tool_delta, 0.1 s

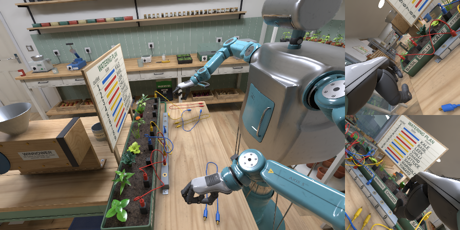R 6 479 926, -43 89 -15, -85 -45 -29, 12, tips 18 28 106, 17 66 108, 6 43 74. L 40 519 286, -28 95 -11, 96 28 2, 12, tips 17 -28 106, 18 -66 108, 7 -43 74. Base. Camera 652, -4 54 84, 100 7 0

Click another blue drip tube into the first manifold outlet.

R500500500t500500500i500500500m499500500 L523538533483477501498t500498500i500502500m500500500 B500500500
